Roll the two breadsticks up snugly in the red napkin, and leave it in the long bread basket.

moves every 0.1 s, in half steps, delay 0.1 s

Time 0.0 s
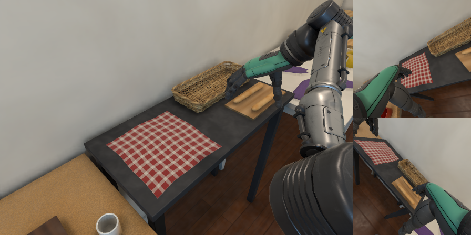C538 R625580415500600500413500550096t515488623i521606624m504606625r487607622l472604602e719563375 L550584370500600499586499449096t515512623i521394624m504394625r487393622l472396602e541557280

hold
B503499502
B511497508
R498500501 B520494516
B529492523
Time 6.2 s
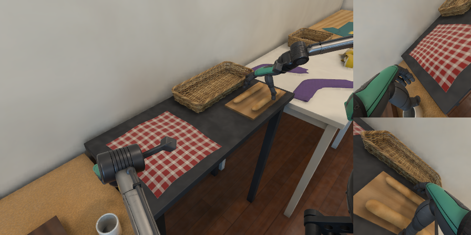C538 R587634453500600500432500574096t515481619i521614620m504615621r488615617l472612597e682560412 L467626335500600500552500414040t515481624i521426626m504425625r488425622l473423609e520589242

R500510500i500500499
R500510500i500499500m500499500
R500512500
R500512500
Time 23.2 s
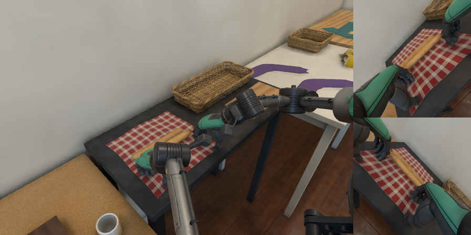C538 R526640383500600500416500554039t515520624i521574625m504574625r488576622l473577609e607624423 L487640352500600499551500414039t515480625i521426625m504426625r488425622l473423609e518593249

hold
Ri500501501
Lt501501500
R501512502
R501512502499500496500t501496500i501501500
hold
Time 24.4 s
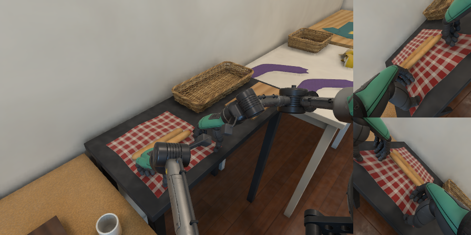C538 R526640383500600500416500554042t515518624i521574625m504574625r488575622l473576609e606624423 L487640352500600500551500414039t515481624i521426625m503426625r488426622l473424609e518593249

Rt500506500r500495500l500496500 L497514499r500505500l500505500
Ri500496500m500496500r500495500l500496500 Lt500495500i500505500m501505500r500505500l500505500
Rt500503500i500496500m500496500r500495500l500495500 L499514498t500495500i500505500m500505500r500505500l500505500
Rt500504500i500496500m500496500r500495500l500495500 Lt500495500i500505500m500505500r500505500l500505500
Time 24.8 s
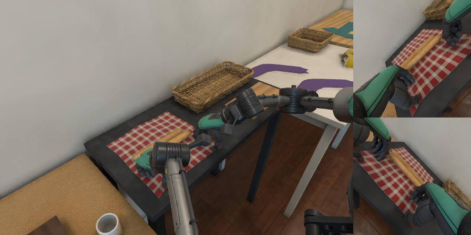C538 R526640384500600500416500554032t515523624i521572625m504569625r488568622l473571609e606624423 L487639352500600500551500414030t515477625i521431625m504432625r488432622l472430609e518593249

Ri500495500m500496500r500495500l500495500 L499512498t500495500i500505500m500505500r500505500l500505500
Rt500504500m500496500r500495500l500495500 Lt500494500i500506500m500505500r500505500l500505500
Rt500505500i500495500m500496500r500495500l500495500 Lt500494500i500506500m500505500r500505500l500505500
Ri500495500m500496500r500495500l500495500 Lt500494500i500506500m500505500r500505500l500505500
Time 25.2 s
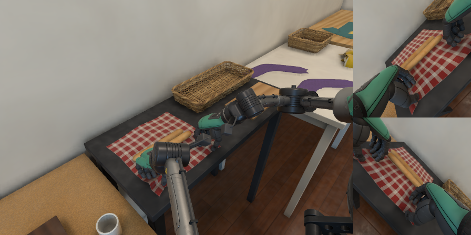C538 R526640384500600500416500554025t515527624i521570626m504565625r488562622l472564609e606624423 L487639353500600500551500414020t515473625i521436626m504439625r488439622l472437609e518593249

Rt500505500i500494500m500496500r500495500l500495500 L499514498t500494500i500507500m500505500r500505500l500505500
Rt500505500i500494500m500496500r500495500l500495500 Lt500493499i500507499m500505500r500505500l500505500
Rt500505500i500493499m500495500r500495500l500494500 L499514498t500493499i500508499m500505500r500505500l500505500
R502512499t500505500i500497499m500495500r500495500l500494500 Lt500494500i500507500m500505500r500506500l500505500
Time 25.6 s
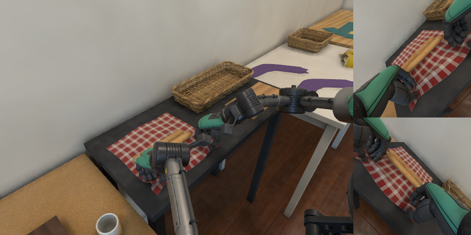C538 R526640384500600500416500554015t515533625i521566626m504559625r488555622l472558609e606624423 L487639353500600500551500414007t515467625i521443626m504445625r488445622l472443609e518593249

Rt499505500m500495500r500495500l500494500 Lt500494500i500506500m500505500r500506500l500506500
Rt500505500m500495500r500494500l500494500 Lt500495500m500505500r500506500l501506500
Rt500505500i500501500m500495500r500495500 Lt500494500i500501499m500506500
Rt500506500m500495500 Lt500493500
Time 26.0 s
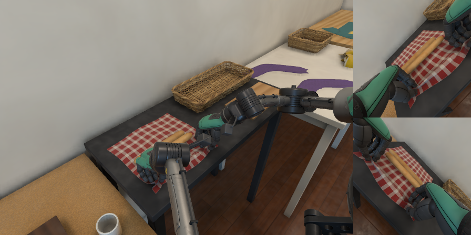C538 R527640383501600499416501554007t515537625i521565625m504553625r488549622l472550610e606624423 L487639353500600500551500414000t515461625i521447626m504450626r488452622l473450609e518593249

Rt500507499m500495500 Lt500494499i500503499m500501499
R497510503t500508499m500495500 L499514498497500499500t502485494i499511497m501504497
Rt500509499 Lt503474488i498517494m501508496
Lt504467483i497521491m501511495
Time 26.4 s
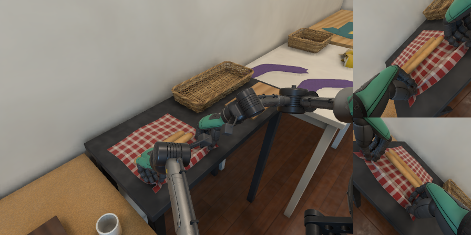C538 R526640383501600499416501554003t515539626i521566625m504548626r488547622l472549609e606624423 L487639352500600499551499414000t515460625i521448626m504451626r488453622l473451609e518593249

Rt500510496i499497499m501497498r500503500l500503500 L497514499i498520491
R499512503t501523491i499489497m501493496r500502500l500501500 Lt505466483
Rt503534485i499484496m501490495
Rt503535484i500486496m501489495
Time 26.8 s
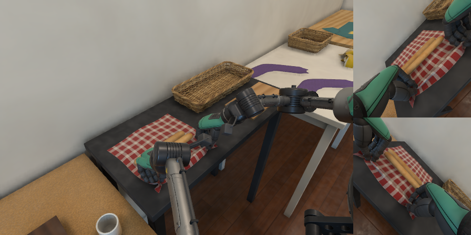C538 R526640383501600499416501554000t517545625i521560624m503548625r488549622l472551609e606624423 L487639352500600499551499414000t515460625i522448626m502453625r488453622l473451609e518593249

Li497520491
Rt502529485
Rt501528485i499485495r500499500
Rm501497498
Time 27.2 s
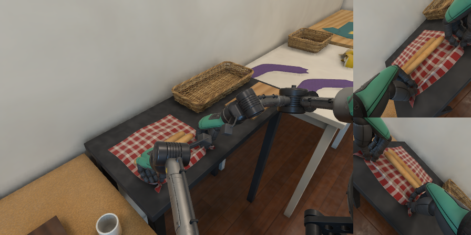C538 R526640383500600499416501554000t518549624i522562625m504541623r488549622l472551609e606624423 L487639352500600499551499414000t515460625i522449626m502453625r488453622l473451609e518593249

hold
Lt504466483
hold
R498502501 L498506501
R498490501 L497494499
R498474501 L497478499
R500456500500502500500 L501460497503500501500
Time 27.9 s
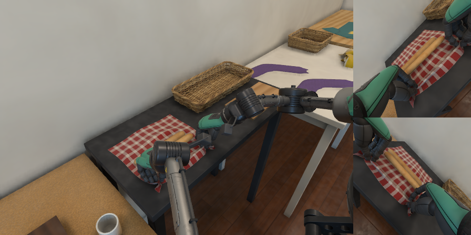C538 R526639384501600499416501554000t518551623i522563625m504541623r488548622l472551609e605623423 L487639352500600499551499414000t515460625i522448626m502453625r488453622l473451609e518593249

R502452499501502502500 L503452497
R502460499e489476504 L503458497
R502474499e494476507 L500474500
R500488500e498484505 L500488500
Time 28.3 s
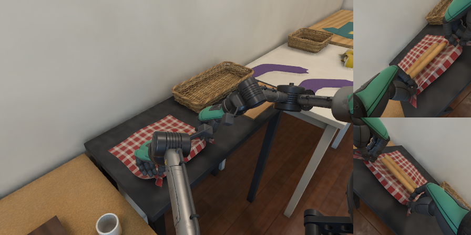C538 R526630383500600500416500555000t518551623i522563625m504541623r488548622l472550609e603619423 L487630352500600500551500414000t515460625i522448626m502453625r488453622l473451609e518590249

hold
R500500500
hold
R495492508 L494496507
R483478522501500502500 L484488519503500501500
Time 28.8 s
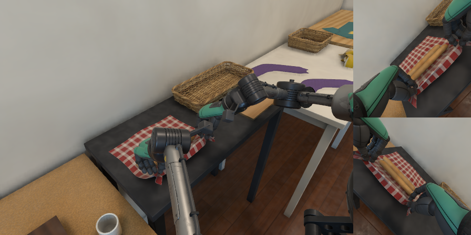C538 R526629384500600500416501555000t518551623i522563625m504541623r488548622l472550609e602618423 L487629352500600500551500414000t515460625i522448626m502453625r488453622l473451609e518589249

R469470535 L473482530
R458472546 L467482536
R453484552 L462488542
R452498554 L461500543e496494553
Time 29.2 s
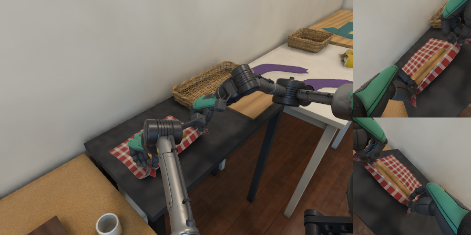C538 R519624391500600500416500555000t518551623i522563625m504541622r488548622l472550609e600615423 L481626358500600501551501414000t515460625i522448626m502453625r488453622l473451609e517589258

R453516552 L462516540
R458534548i498483494 L467528536500500500500
R469544535 L476534526
R481546524 L485534516
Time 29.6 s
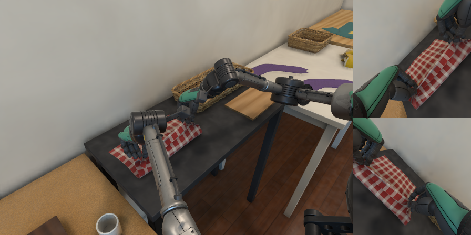C538 R510628401500600500416500555000t517551623i522563625m504540622r488548622l472550609e600615423 L474629366500600501551500414000t515460625i522448626m502453625r488453622l473451609e517590268

R492534512 L492522507
R498518505 L498512501
hold
hold
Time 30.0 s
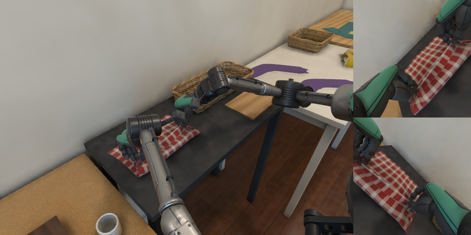C538 R508634403499600500416500555000t517551623i522563625m504540622r488548622l472550609e601617423 L473633368500600501551501414000t515460625i522448626m502453625r488453622l473451609e517592269

hold
R499500503 L497500503
R496498506t501516492i499489496m500505501r499506501l499505501 L494498507t503475489i498512495m502502498r499496501l498495502
R488494513t498487502i499506500m498525505r499518502l497519503 L490496512t501503499i499489501m500484502r498478503l495481503
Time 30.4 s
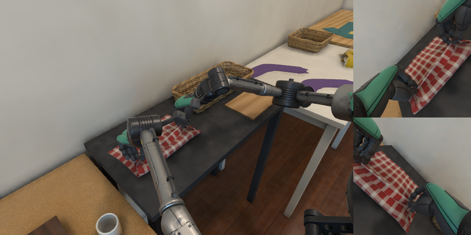C538 R508634404499600500416500555000t517551623i522564625m504540622r488548622l472551610e601617423 L472633368500600501551501414000t515460625i522448626m502453625r488453622l473451609e517592270

R484490519t497459503i499522501m499544505r499535501l498532501 L483492517t500529500i499467500m499462502r497460501l499466501
R480478520t498454503i499524500m500546503r500534499l501529499 L483478517t501534501i499467500m500464500r499464499l501470498
R480468514t499467500i500519499l502519497 L487460516t500533500i499477499m502478499r502480497l503482497
R479468484501506502500t500483498i500508499r501510498l502511497e469478486 L493438505t500516499i499488498m502489498r503492498l502488497
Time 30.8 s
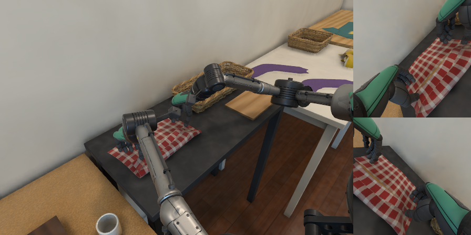C538 R504631408500600500416500555057t515514626i521586626m503585627r487585623l470584611e598615422 L469630371500600501551501414053t516486626i522417627m502417627r485414623l471417611e518590275

R479478450502514499500m500502499l502506498 L496426491r502497499
R476490419502520499500t500496499 L490440457
R473502406500524500500r500501500 L481468422i500499500e492490434
R473506406500524500500 L473488401e494496417
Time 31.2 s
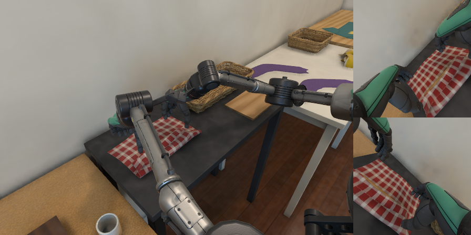C538 R500627397500600500422500563072t515503624i521591625m504590625r488590622l472592608e587613414 L467618367500600501551501414072t515497625i521410625m504410625r488409622l472408608e517586269

R477506417500520500500 L472494399
R483504438500514500500 L473494401
R490504457500510500500 L476496402
R493502477 L477494410
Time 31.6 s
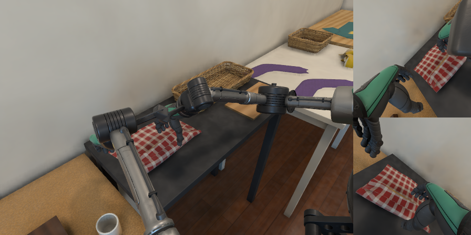C538 R495629381500600500431500573072t515503624i521591625m504590625r488591622l472592608e579612405 L462617346500600501551501414072t515497625i521409625m504410625r488409622l472408608e518587253

R498500490500502500500 L478494420498500501500
L483496438
L488498457e505496474
R501500502 L494498479
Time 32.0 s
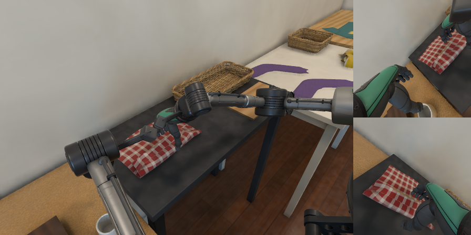C538 R494629379500600500433500574072t515503624i521591625m504590625r488591622l472592608e578612404 L458616331499600501551501414072t515497625i521409625m504410625r488409622l472408608e520588244

hold
hold
hold
hold
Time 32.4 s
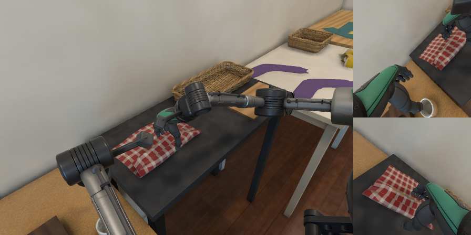C538 R494629379500600500433500574072t515503624i521591625m504590625r488591622l472592608e578612404 L457616329499600501551501414072t515497625i521409625m504410625r488409622l472408608e520587244

hold
Rt504503501i500503500m500501500 L500500500
Rt529518500i501515497m500511501r500504500l500501500
Rt552544488i503529490m500531498r498519497l497507497
Rt550566469i505543477m500544490r497531493l493515492
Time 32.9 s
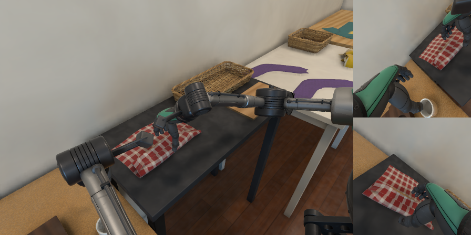C538 R494629379500600500433500574070t546521624i522606622m504605626r487598621l472593608e578612404 L457616329499600501551501414072t515497625i521409625m504410625r488409622l472408608e520587244

Rt519575455i505536476m501543481r496544479l490526482
Rt490559461m501530480r497533480l491525480
Rt481534477i501508492m500514489l494516485
Rt488513490i500503497m500508493r499507493l497506493
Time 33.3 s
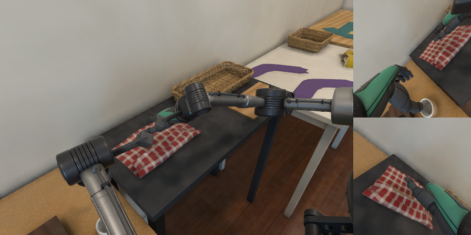C538 R494629380500600500433500574032t562599576i527642598m504650605r483642600l462619590e578612404 L457616329499600501551501414072t515497625i521409625m504410625r488409622l472408608e520587244

Rt493505498l499503497
R499506492500498506500l499504495
R496516478496492519500
R495526465495488527500e527534515
